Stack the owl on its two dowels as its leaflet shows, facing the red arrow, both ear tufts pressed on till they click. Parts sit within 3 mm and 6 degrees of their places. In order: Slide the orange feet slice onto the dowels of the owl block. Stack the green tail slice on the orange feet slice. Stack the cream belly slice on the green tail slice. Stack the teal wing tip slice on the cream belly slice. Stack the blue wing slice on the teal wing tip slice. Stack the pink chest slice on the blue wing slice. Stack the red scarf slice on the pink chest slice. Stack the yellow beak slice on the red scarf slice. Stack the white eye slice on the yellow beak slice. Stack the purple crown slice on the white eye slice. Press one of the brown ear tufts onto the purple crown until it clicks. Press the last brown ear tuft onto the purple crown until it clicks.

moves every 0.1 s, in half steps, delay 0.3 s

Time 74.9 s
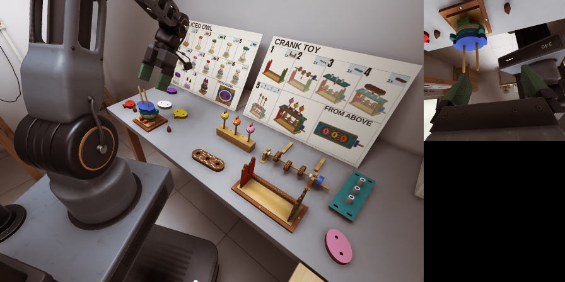C542 R451576403457581459570501428091e450493355

R578506421505512492500
R578506421505510492500
R580508423505510492500
R581508421504510493500
R581508421503510492500
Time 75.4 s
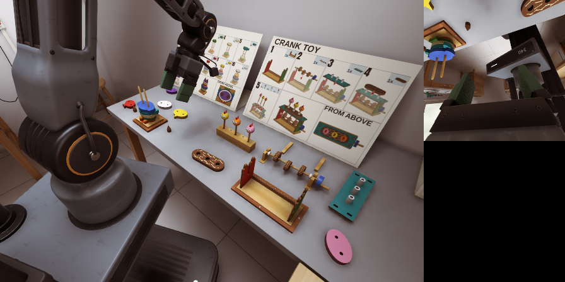C542 R472575383458585468561501421084e454487340

R578508421504510490500
R579506424504510490500
R580506423503512492500
R580508423503512492500
R581508421504510490500
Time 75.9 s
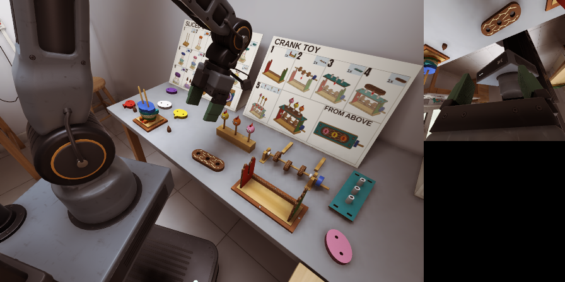C542 R493577362461589476553501415084e458485330

R581508421504510490500
R581508421504510490500
R582508422504510490500
R582508422504510490500
R581508421503512492500
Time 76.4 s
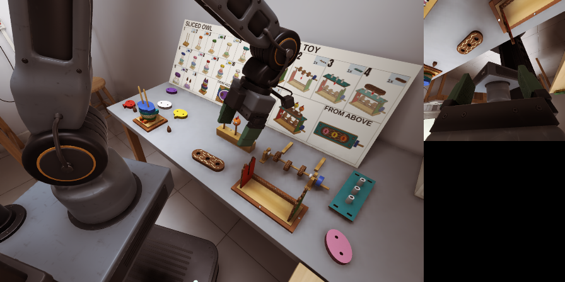C542 R514578341465592484544500410084e464486325

R580508423501512491500
R580508423501510491500
R582510422502510489500
R582518422503514488500
R579528424503516488500
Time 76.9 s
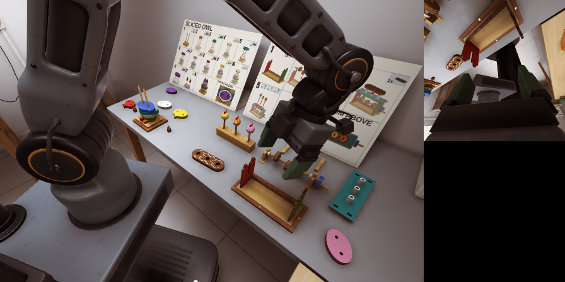C542 R535580320471595490534500406084e475490319

R574544431503520483500
R568562437503524481500
R554580451502528478500
R540592466502530475500
R526592481501528477500
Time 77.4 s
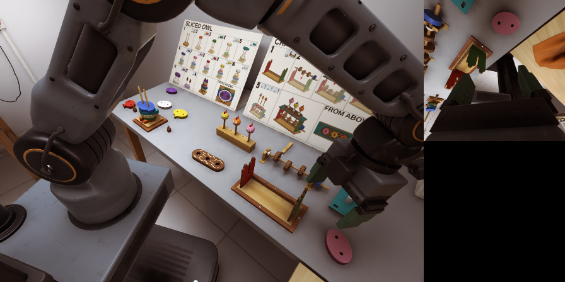C542 R556587300481598497519500402084e489499310

R514582490500522481500
R506552499500514488500
hold
R502502501499500497500
R500500500
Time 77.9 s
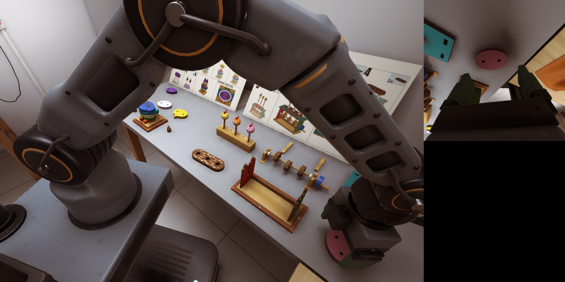C542 R564609293498600500496500400084e497508304

hold
hold
hold
R502520504
R503540507
R501542506500498500500
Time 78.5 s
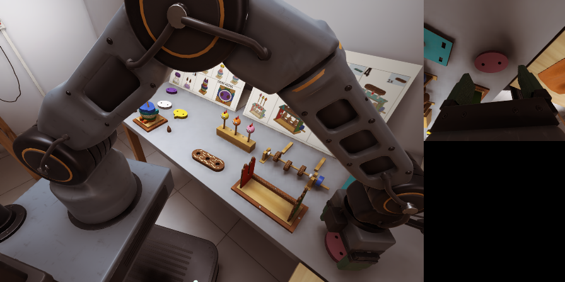C542 R564609294500600500495500400084e497508304

R499532502
R499520502
R500514500
hold
hold
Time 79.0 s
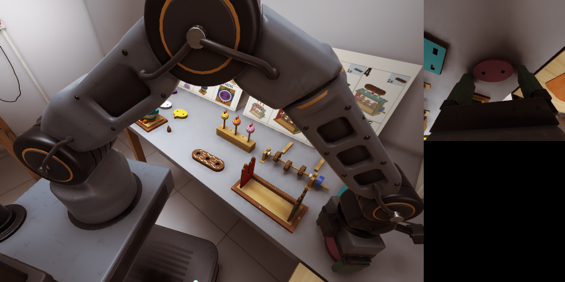C542 R564617294500600500496500400084e501512304

R500500500500500500482
hold
hold
hold
hold
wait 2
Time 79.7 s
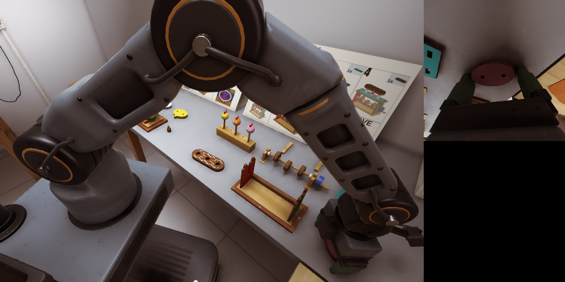C542 R564619294500600500496500400084e501513304

hold
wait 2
R500464500
R499428502
R494402506
R488396511500498500500
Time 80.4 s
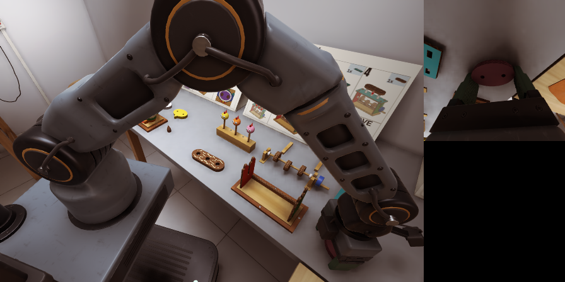C542 R564619294500600500496500400069e501513304

R476398523500494500500
R460404537499490502500
R445422550499488502500
R433442562502486501500
R423462570502484501500
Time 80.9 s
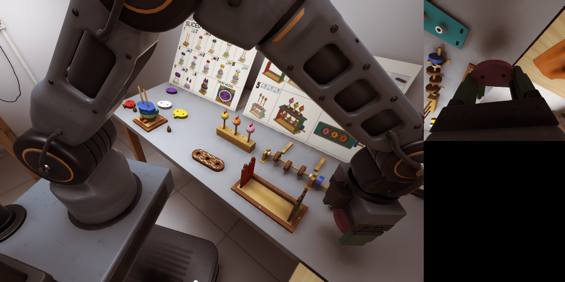C542 R560592298501600500499500400069e490500307

R418478574499482502500
R417490575499480502500
R417496575502480501500
R416498577502482501500
R416498577502482501500
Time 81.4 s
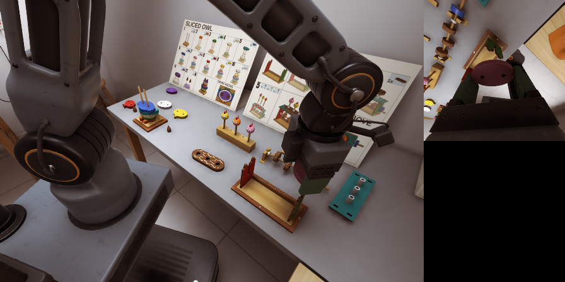C542 R541581316500600499513499401069e470488314

R415496579501482503500
R417496575500482500500
R417498575500480500500
R416498577502480501500
R416498577501482503500
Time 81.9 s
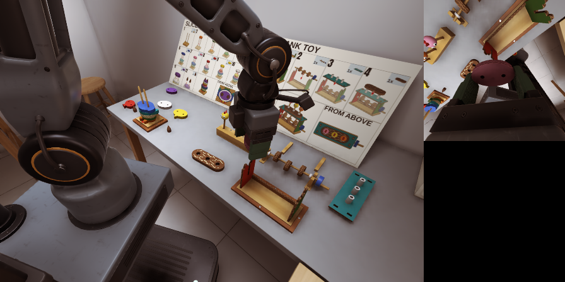C542 R518579336500600500530500404069e453482318

R416498577501482503500
R416498577502482501500
R416498577502482501500
R416498577502480501500
R417498575502480501500
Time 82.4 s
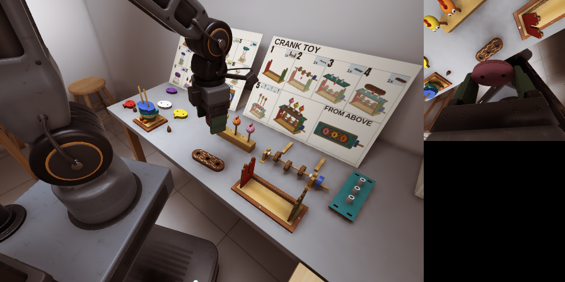C542 R496579356500600499546499411069e440481315

R416498577502482501500
R417498580501482503500
R417498580501482503500
R416498577502482501500
R416498577502480501500
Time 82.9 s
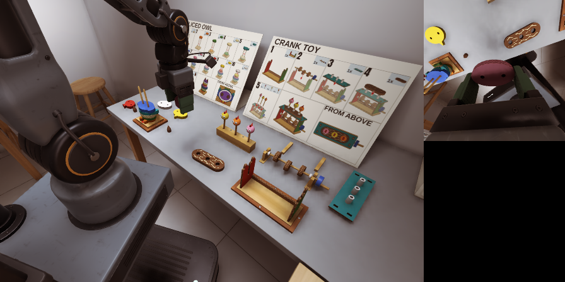C542 R474578376501600500560499420069e439481314

R416498577502480501500
R415498579501482503500
R419498576501482503500
R432498563502484501500
R449500548502488501500
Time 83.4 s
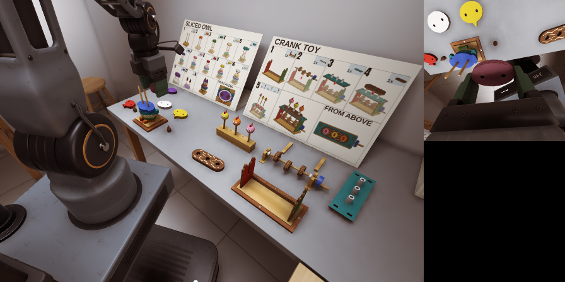C542 R451577396501600500573499432069e440482324

R465500533
R476502523500496500500
R488500511
hold
hold
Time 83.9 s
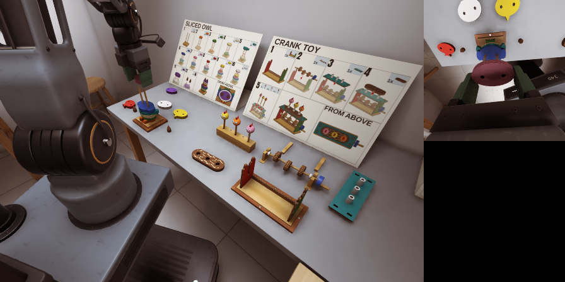C542 R437577410500600500580500440069e438484336

R500500500
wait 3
R493510493
R490522486
R491524487
R497520493
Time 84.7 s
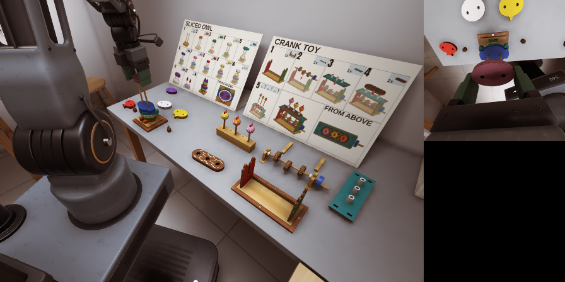C542 R436577410500600500580500441069e438484337

R498514499
R498512499
R500510500
R500508500
R500504500
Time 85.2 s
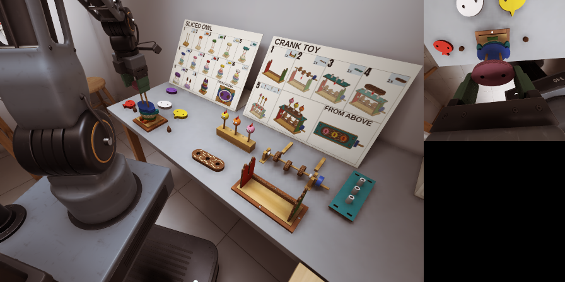C542 R434582408500600500580500441069e438485338

hold
hold
R501514498498500503500
R501526498491500506500
R500524500483500513500
R500514500477500518500
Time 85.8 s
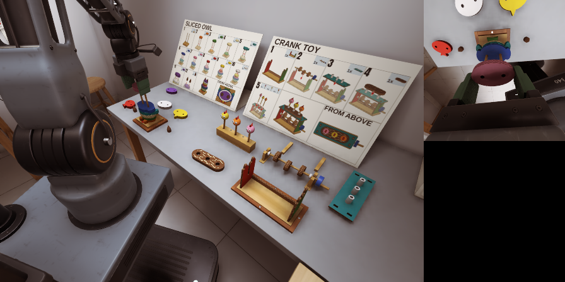C542 R434583408500600500580500441069e437485339

R499510497473500521500
R499512497469500523500
R498514499469500523500
R498514499469500523500
R499516497469502523500
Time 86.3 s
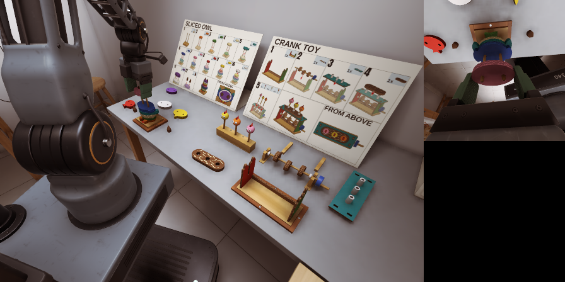C542 R434587408488598484581500441069e439489348

R499514497470502521500
R500512500470502521500
R500512500467502522500
R500514500467502522500
R500518500474502519500
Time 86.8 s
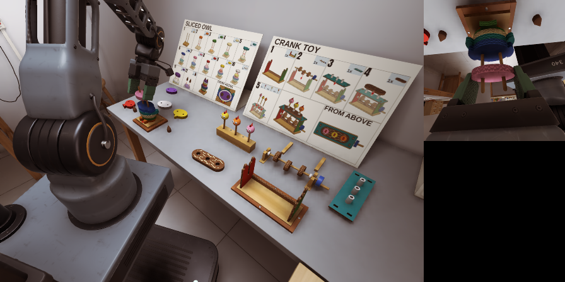C542 R434590408469586459581501441069e443497361

R499522497491502506500
R499526497507504493500
R499522497510504492500
R499518497
hold
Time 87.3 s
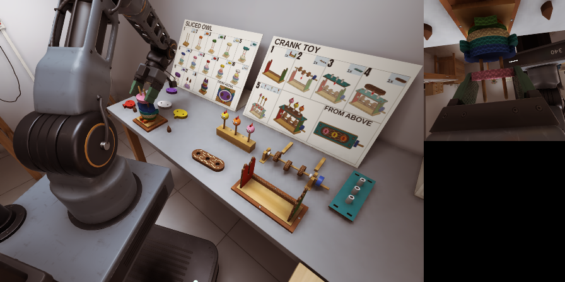C542 R434593408458569441581501442069e447506371

hold
hold
hold
R500500500500500500500
hold
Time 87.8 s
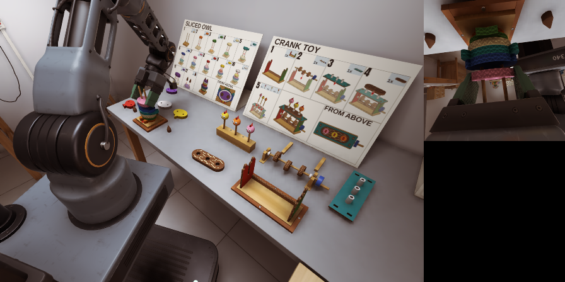C542 R434596408459573445581501441068e446506371

hold
hold
R500500500500500500513
hold
hold
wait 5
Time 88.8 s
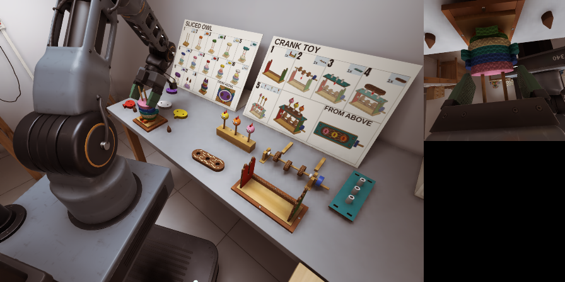C542 R434596408459573445581501441081e446506371

R502470504505504496500
R504438509510508492500
R505422518517510485500
R502426530523514479490
R493438538527516477500
R482454543527516477500
R465478551525516476500
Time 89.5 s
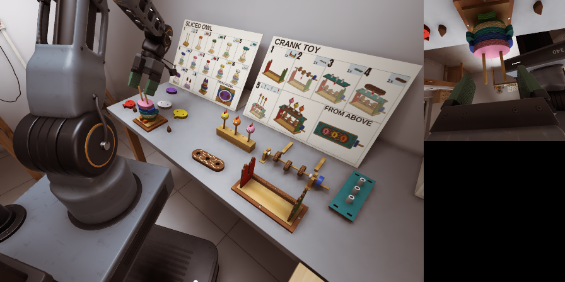C542 R435583411463581454577500436081e445500364

R449502555525516476500
R435530558521516478500
R428550558517514480500
R425568555516510482500
R429576550515510484500
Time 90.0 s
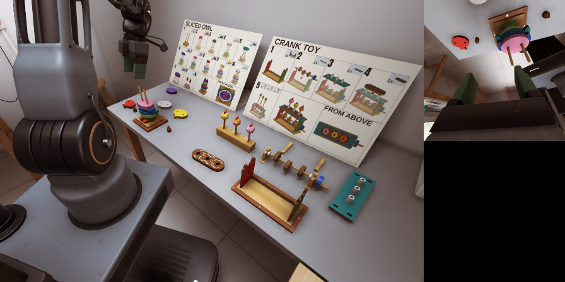C542 R426576424478595480566500425071e439494357

R440584543515510484500
R449592536513510482500
R465592525511508486500
R481582514509506489500
R495550504
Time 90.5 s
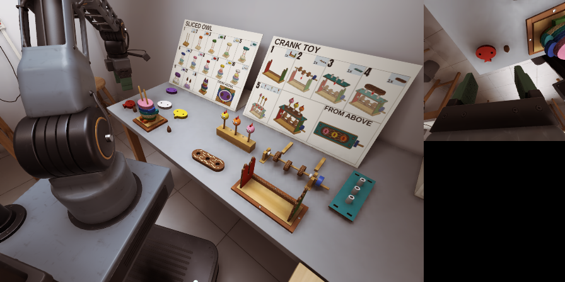C542 R408596438493600495558500419071e428503367

R498520499502502497500
hold
R500500500500500500500
hold
hold
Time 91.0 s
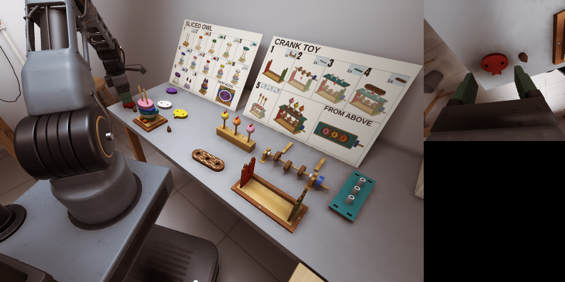C542 R404609440500600500554500416071e423511374

hold
R502520497
R502540494
R500544496
R498532499
R500520500
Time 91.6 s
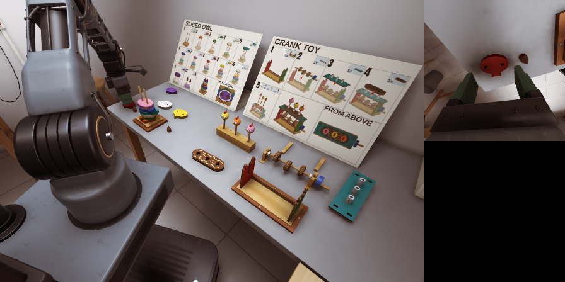C542 R405612440500600500555500416071e423511374

R500512500
R500506500
hold
hold
R500500500500500500483
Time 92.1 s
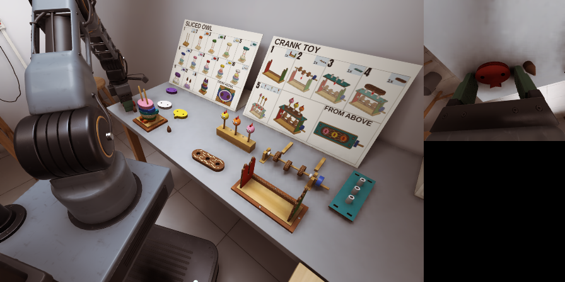C542 R404619440500600500555500416071e422515377

hold
hold
hold
hold
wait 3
R502468501500498500500
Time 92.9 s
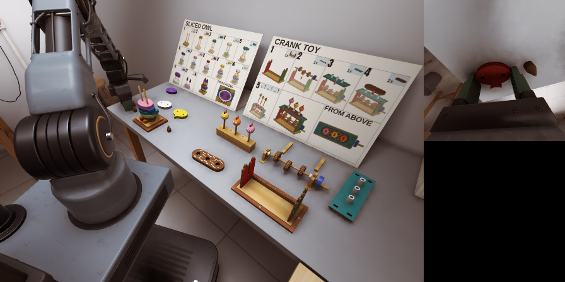C542 R404619440500600500555500416057e422515377

R503434499
R505410496500496500500
R509404494500494500500
R519402486500492500500
R528404475500492500500
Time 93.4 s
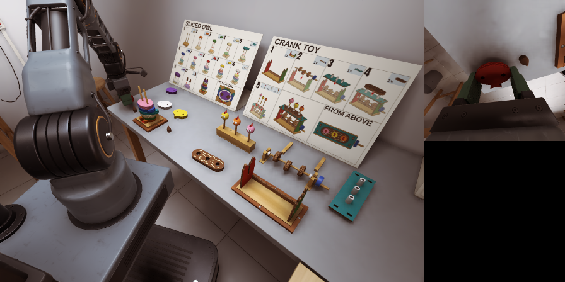C542 R405610439500600500556500417057e423512374

R540418463498490499500
R552428455498488499500
R565442446498486499500
R570456438498484499500
R574470435500484500500
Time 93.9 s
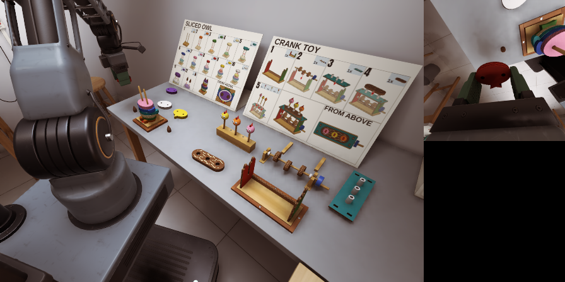C542 R412586433500600500562500422057e428498362

R574480435500486500500
R562488447498490499500
R545492462498492499500
R530494474498494499500
R521496482
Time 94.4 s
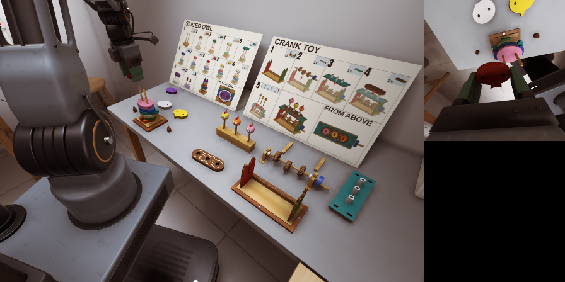C542 R431576417500600501572501431057e436487344

R511500490498498499500
hold
R500500500500500500500
hold
hold
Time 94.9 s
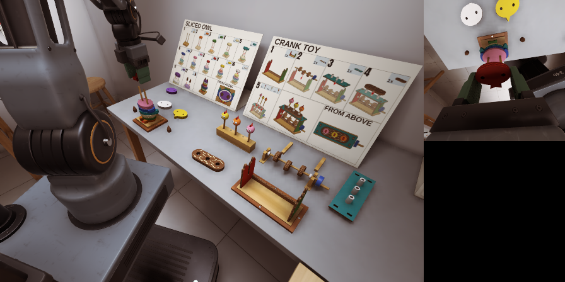C542 R437575412500600500575500434057e438485338

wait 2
R492516490
R483532482
R485532483
R493522493
R499516497
R500512500
